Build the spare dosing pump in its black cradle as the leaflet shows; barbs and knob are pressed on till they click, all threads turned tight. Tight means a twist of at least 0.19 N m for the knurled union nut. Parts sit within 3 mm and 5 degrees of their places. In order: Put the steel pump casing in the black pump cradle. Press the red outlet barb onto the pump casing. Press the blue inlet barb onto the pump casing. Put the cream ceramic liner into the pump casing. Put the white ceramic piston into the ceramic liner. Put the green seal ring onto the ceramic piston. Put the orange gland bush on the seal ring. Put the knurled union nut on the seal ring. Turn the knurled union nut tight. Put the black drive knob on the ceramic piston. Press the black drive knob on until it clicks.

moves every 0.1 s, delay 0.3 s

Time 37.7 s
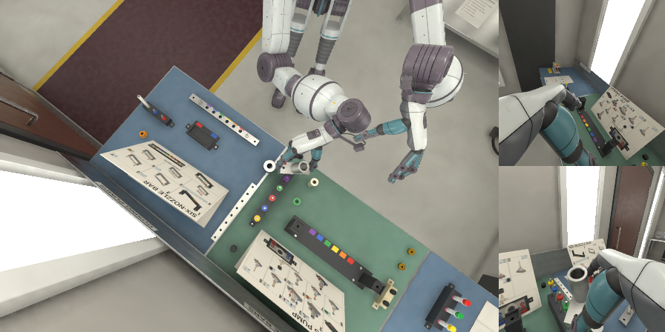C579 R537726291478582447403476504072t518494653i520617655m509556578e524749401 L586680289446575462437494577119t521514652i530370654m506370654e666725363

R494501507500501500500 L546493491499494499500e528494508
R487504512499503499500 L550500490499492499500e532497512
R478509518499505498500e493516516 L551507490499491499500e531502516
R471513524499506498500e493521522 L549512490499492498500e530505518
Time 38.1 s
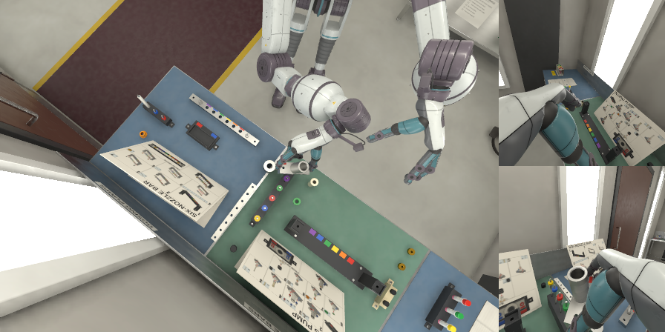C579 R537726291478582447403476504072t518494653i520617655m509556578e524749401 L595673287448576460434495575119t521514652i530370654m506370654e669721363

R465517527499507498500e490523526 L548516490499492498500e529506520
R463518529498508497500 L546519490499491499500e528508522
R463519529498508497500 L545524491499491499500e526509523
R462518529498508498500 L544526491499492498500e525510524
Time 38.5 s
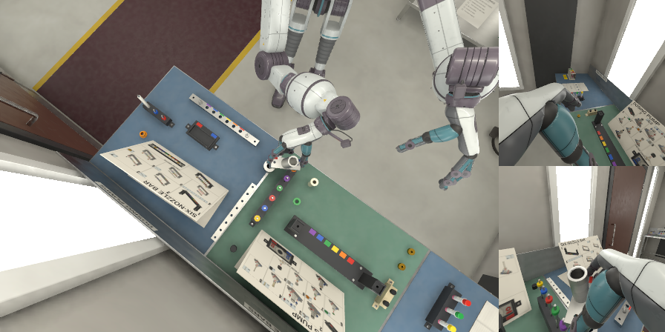C579 R528732298476582448403478510072t518494653i520617655m509556578e520755408 L617676282455576454426496567119t521514652i530370654m506370654e683721369

R463519529499508498500e489519528 L540526492499492498500e521509522
R462519529499508498500e490518529 L535522493499493499500e518507519
R463519530499508498500e487516529 L526518495500495499500
R463518530499509497500e486514528 L518512497500496499500
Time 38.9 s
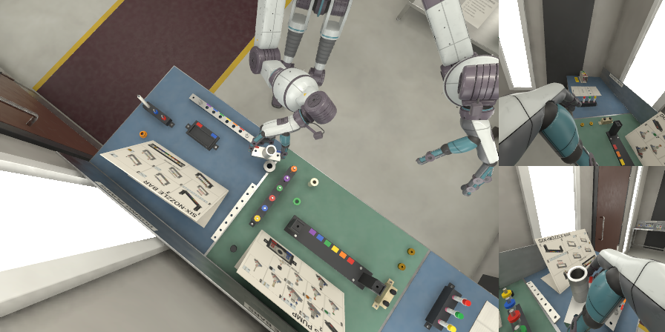C579 R511741310474581448404483521072t517494653i520617655m509556578e513765420 L637686277462576448418498557119t521514652i530370654m506370654e694725379

R462518529499509497500e487512528 L509505499
R462519529498508498500e487512529
R462519529498508498500e487511530
R463519530499508497500e488510529
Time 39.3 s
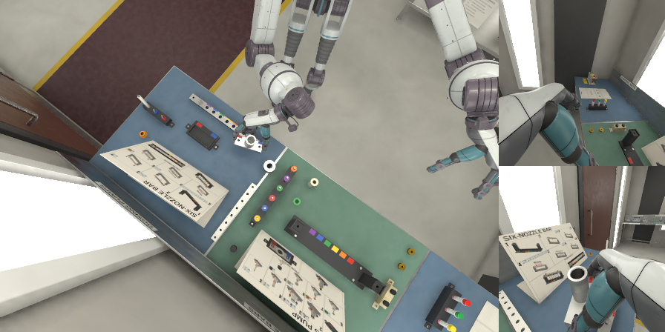C579 R494751322472582449406488532072t517494653i520617655m509556578e508772433 L649694274467577445414499550119t521514652i530370654m506370654e700727386

R463517529499508498500e489508527
R464519529499508498500e490508528
R463519529499508498500e490507528
R463518529498508497500e491506527
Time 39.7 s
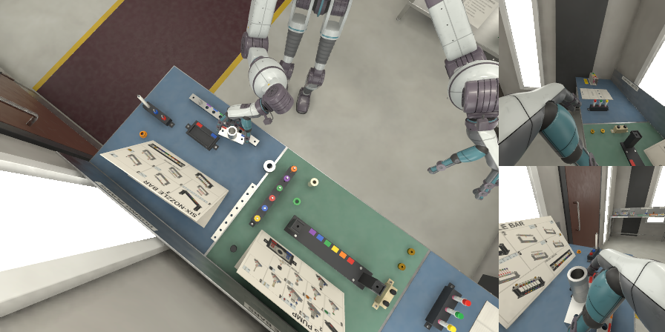C579 R477760334469581451410493543072t517494653i520617654m509556578e503777446 L650695274468577444413500550119t521514652i530370654m506370654e701727386

R466516527498507498500e493505524
R471513524499506498500e494504520
R479508518500505499500e496502514
R486504512500504499500e497501508
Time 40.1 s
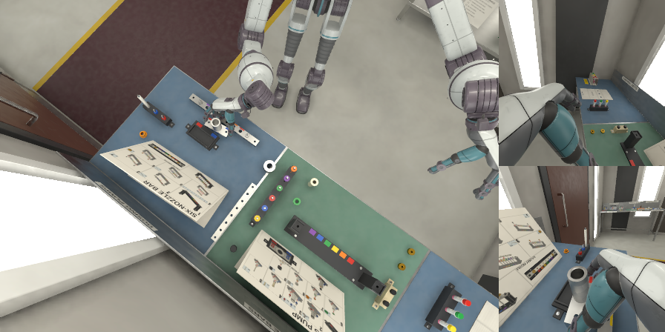C579 R461770346467582452416497553072t517494653i520617654m509556578e499780458 L650695274468577445413500550119t521514652i530370654m506370654e701727386

R494501507e499501504
R499498503e499501502
R501496501e499500500
Re499500500
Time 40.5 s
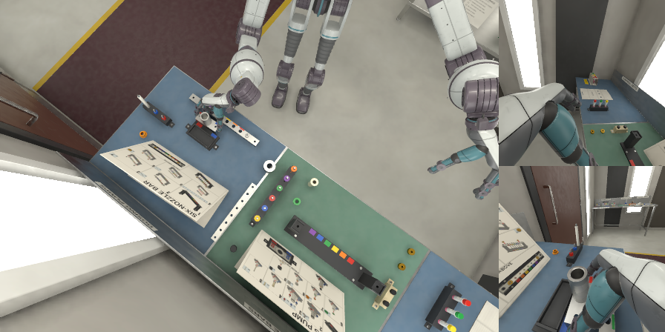C579 R450776354466582454420500559072t517494653i520617654m509556578e497781465 L650694274468577444413500550119t521514652i530370654m506370654e701727386

hold
hold
hold
hold
R502495501
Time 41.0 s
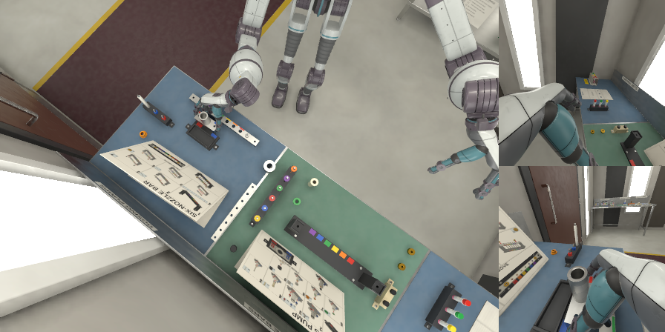C579 R449776354466582454420500560072t517494653i520617654m509556578e497782465 L650695274468577445413500550119t521514652i530370654m506370654e701727386

hold
R502495501
hold
Rt506544501
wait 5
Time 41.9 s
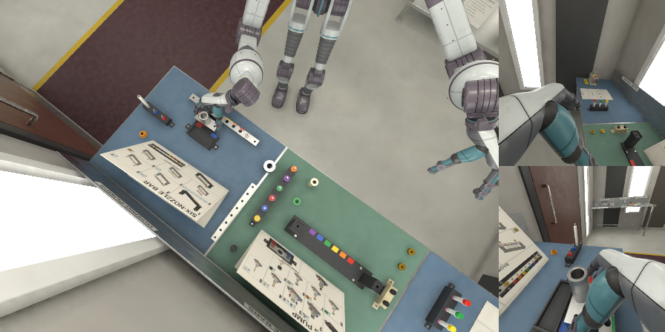C579 R450776354466582454420500560072t517494653i520617654m509556578e497781465 L650695274468577445413500550119t521514652i530370654m506370654e701727386

hold
hold
hold
hold
hold
hold
R501496501499500500500
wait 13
R498496495
R494496489499501501500
R491496482498502501500
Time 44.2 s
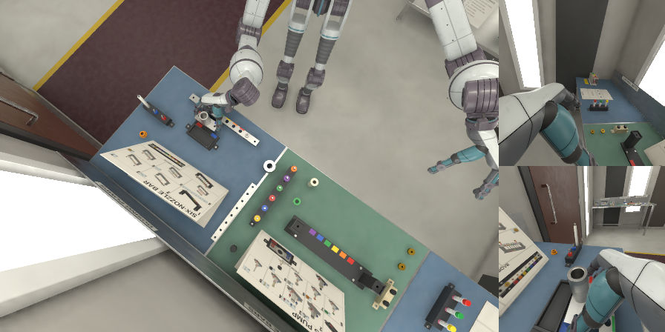C579 R450776354466582454420500560072t518494653i520617654m509556578e497782465 L650695274468577445413500550119t521514652i530370654m506370654e701727386

R489497478498502500500e496494479
R489497477498502500500e495493479
R490497481499502501500
R494498488499501501500
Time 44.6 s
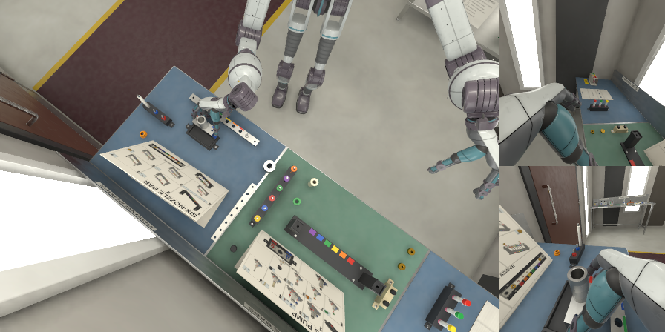C579 R447776348464581453421501561072t518494653i520617654m509556578e497781461 L650695274468577445413500550119t521514652i530370654m506370654e701727386

R498500494
R500500499499500500500
R501497501
hold
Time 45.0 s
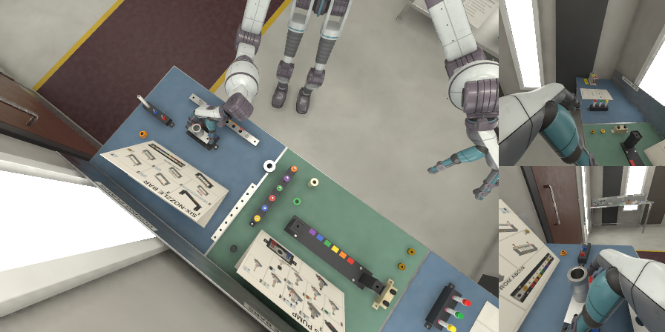C579 R442777340463580453422501563072t518494653i520617654m509556578e496778453 L650695274468577445413500550119t521514652i530370654m506370654e701727386

hold
hold
hold
hold
hold
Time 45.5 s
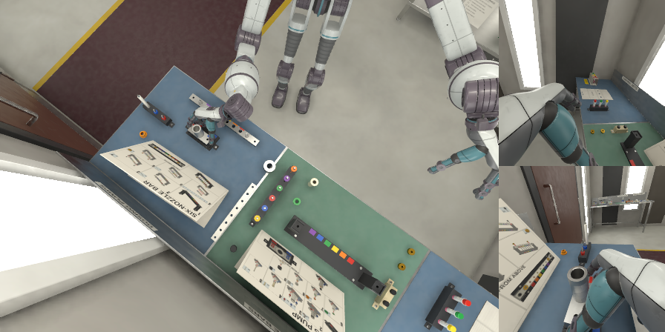C579 R442778340463580453422501563072t518494653i520617654m509556578e496778453 L650695274468577445413500550119t521514652i530370654m506370654e701727386

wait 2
R501498501
R501500501
R501502502
R501501501
R501501501
R501501501
R501502501
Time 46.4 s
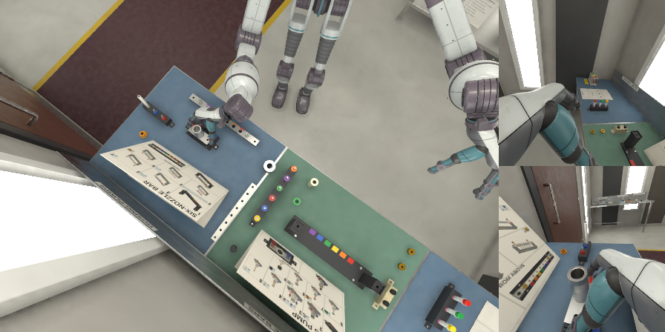C579 R442779340463580453422501563072t518494653i520617654m509556578e496778454 L650695274468577445413500550119t521514652i530370654m506370654e701727386

R501501501
R501501501
hold
R501497501500500500500
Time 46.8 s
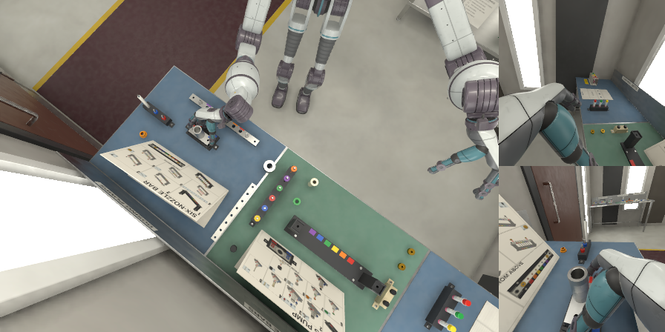C579 R442781340463580453422501563072t517494653i520617654m509556578e497779454 L650695274468577445413500550119t521514652i530370654m506370654e701727386

hold
hold
hold
hold
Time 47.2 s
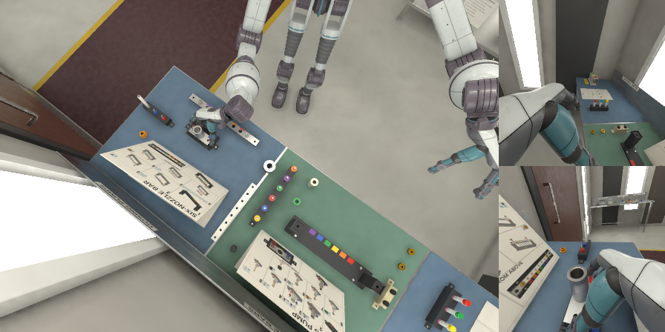C579 R442781340462580453422500563072t519494653i521617655m509556578e497779454 L650695274468577445413500550119t521514652i530370654m506370654e701727386

hold
hold
hold
hold
Rt503544501
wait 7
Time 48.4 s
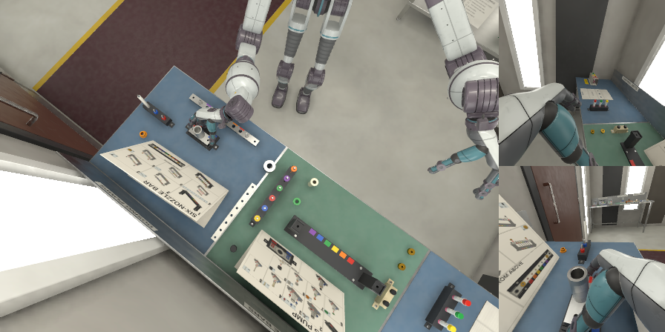C579 R442781340462580453422501563072t518494653i520617655m509556578e497779454 L650695274468577445413500550119t521514652i530370654m506370654e701727386

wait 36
Rt505544501
hold
hold
hold
hold
hold
hold
hold
hold
hold
hold
hold
hold
hold
hold
hold
hold
hold
hold
hold
hold
hold
hold
hold
R500500500t503527503i502474501
Rt500504501i500496501
R500500500500500499500t500499500i500501500
hold
hold
Rt500500501i500500501
Rt500497500i500503501
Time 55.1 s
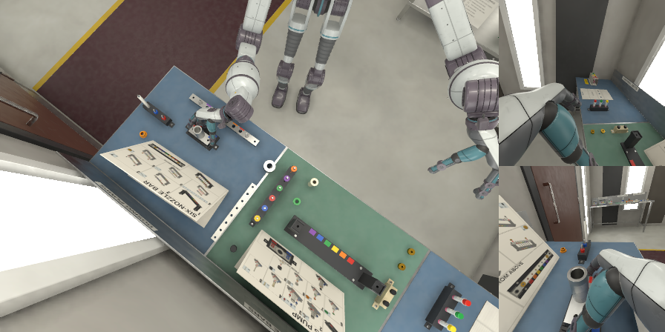C579 R442781340463580453422501563075t517492653i520619654m509556578e497779454 L650695274468577444413500550119t521514652i530370654m506370654e701727386

Rt502495499i501509498m500499506
Rt503495499i501510497m500499507
Rt503498500i501507498m500500507
Ri500505498m500500508
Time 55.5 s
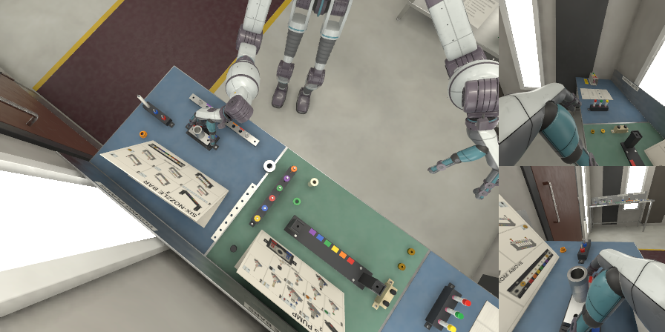C579 R442781340463580453422501563080t517489652i520623655m509556578e497779454 L650695274468577445413500550119t521514652i530370654m506370654e701727386

Ri500502499m500500507
R502497502t501500500m500500506
R506492508
R511487516500499500500t501507501i500490502
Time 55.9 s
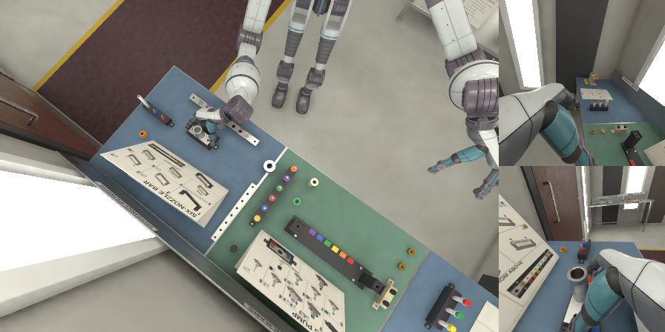C579 R442781340463580453422501563085t521486652i521629653m509555589e497779454 L650695274468577445413500550119t521514652i530370654m506370654e701727386

R515483526501496500500t500511501i500487502
R516481534504493499500t500513501i500485501e494505528
R515482540506489497500t500511500i500488500e489505535
R514484543507485496500t500511500i500489500e501508538
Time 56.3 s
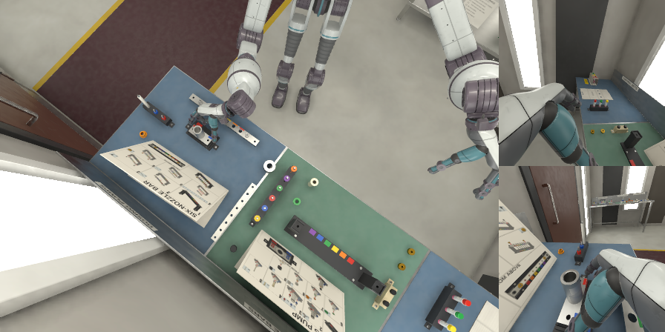C579 R446777345464580452421501562079t522490653i521624654m509555593e498780456 L650695274468577445413500550119t521514652i530370654m506370654e701727386

R513486545508483496500t500511500i500490500e507509540
R513485544508483497500t500511500i500489500e514508536
R510486543508484497500t500511500i500489500e508505534
R506488540508484497500t500511500i500489500e501502532
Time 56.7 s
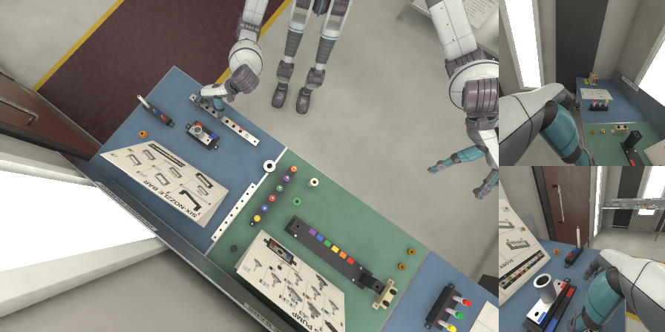C579 R453770363476585454411500546056t522505653i521607654m509555593e497782471 L650695274468577445413500550119t521514652i530370654m506370654e701727386

R499488537507484497500t500510500i501489500e502501527
R489491532508484498500t500510500i501489500e494499524
R476495523508484499500t500509500i501489500e477494522
R464497512508484499500t500509500i501490500e464489516
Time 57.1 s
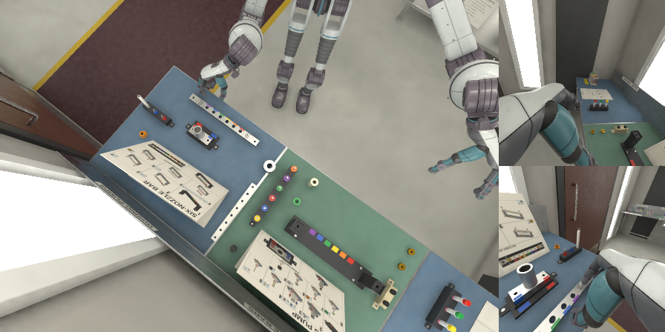C579 R457764381490591460403500523036t521518653i521594654m509555593e499785486 L650695274468577444413500550119t521514652i530370654m506370654e701727386

R458499499508484500500t500509500i501495500e459486506
R456500487508484501500t500510500i500497500e457484498
R458500479507483502500t500499500
R459499473507483502500t501509497i502487497m500499498
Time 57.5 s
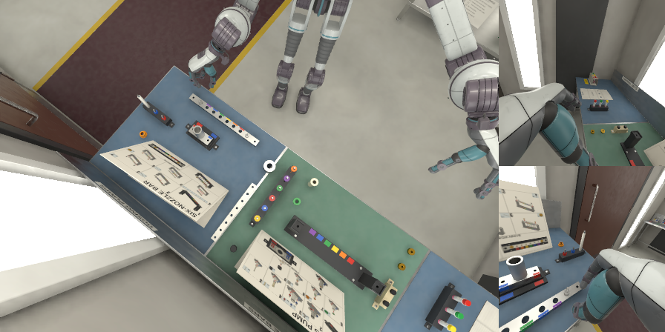C579 R446762389500595470400500499018t521529653i523581654m509555593e491782495 L650694274468577444413500550119t521514652i530370654m506370654e701727386

R460499470507484503500t500501500i500499500m499500500
R460499468507484503500t500503501i500500501
R461500468507484503500m500500501
R462500468506484503500t500502500i500498500e460473485
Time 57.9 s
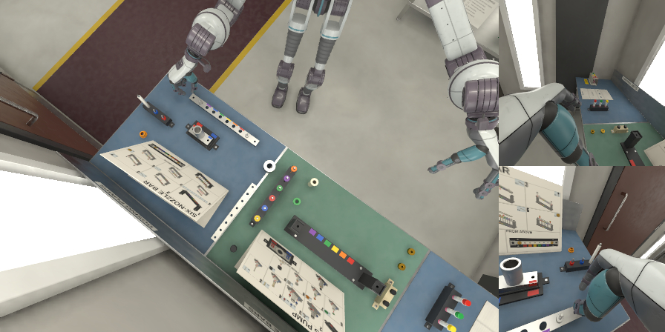C579 R428763380504598483404499474006t522537652i524573653m509554592e473775492 L650695274468577444413500550119t521514652i530370654m506370654e701727386

R465500470505486503500t500502500i500501500e461471488
R470500476504488502500i500501500e471476488
R479499482503491502500
R488500488501494501500
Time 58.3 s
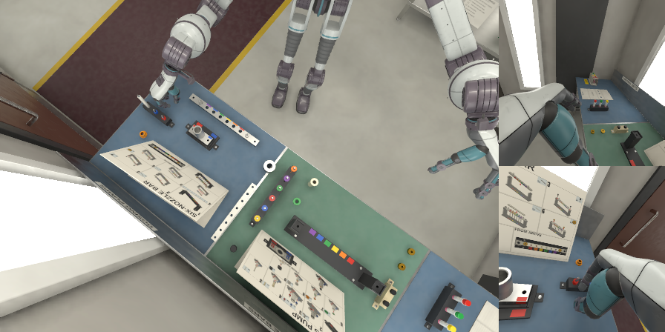C579 R412763367502600495413500451007t522538653i524575655m509554593e456764483 L650695274468577445413500550119t521514652i530370654m506370654e701727386

R495500494
R498500498
R500500500500500501500
hold
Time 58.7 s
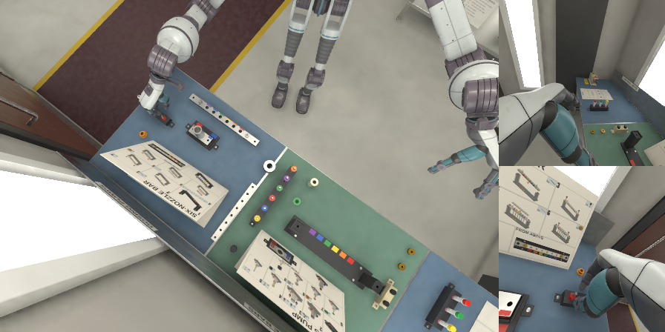C579 R403763361501600500419501441006t522539653i524577655m509554593e447756478 L650695274468577444413500550119t521514652i530370654m506370654e701727386

hold
hold
hold
R499501500
hold
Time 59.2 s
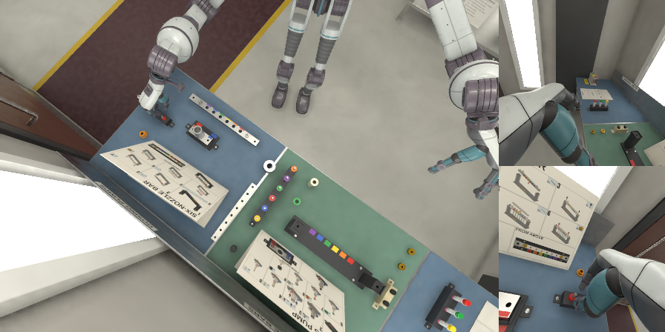C579 R403763361500600500419500441006t522539653i524577655m509554593e447756478 L650695274468577444413500550119t521514652i530370654m506370654e701727386

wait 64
R496508497
R492516495
R492521496
R494521497t500502500i500499500
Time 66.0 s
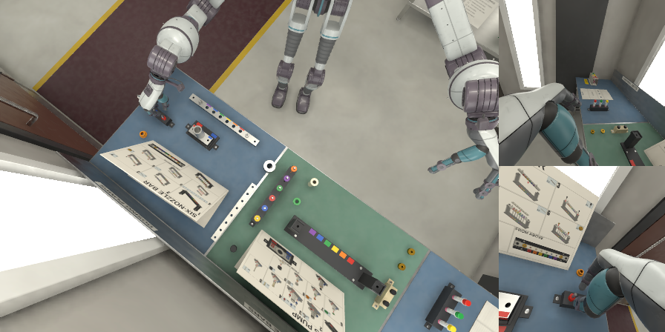C579 R403763361500600500419500441006t522539653i524577655m509554593e447756479 L650695274468577444413500550119t521514652i530370654m506370654e701727386

R497520498t499505500i500496500
R500517500t499505500
R501510500t500505500i501495500
R500503500t500505500i500495500
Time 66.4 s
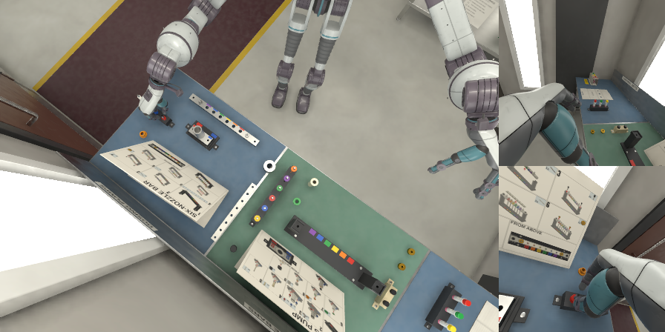C579 R400771359501600500419501441006t522539653i524577655m509554593e448757478 L650695274468577444413500550119t521514652i530370654m506370654e701727386

Rt500505500i500495500
Rt500505500i501495500
Rt501503499i501497499
Rt501507497i501494497m500500497
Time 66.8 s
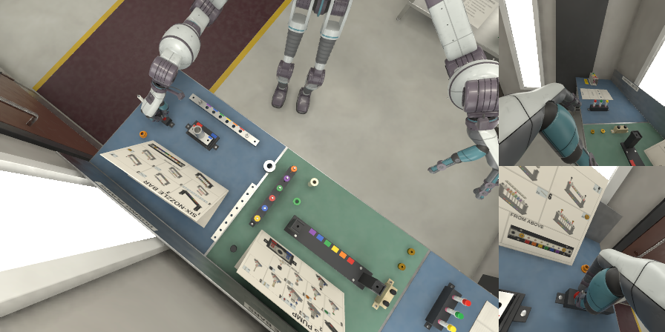C579 R400775359501600500419500441000t521545654i524571655m509554593e450759479 L650694274468577444413500550119t521514652i530370654m506370654e701727386

Rt501510496i501491496m500499496
hold
Rm500500496
Rm500500496
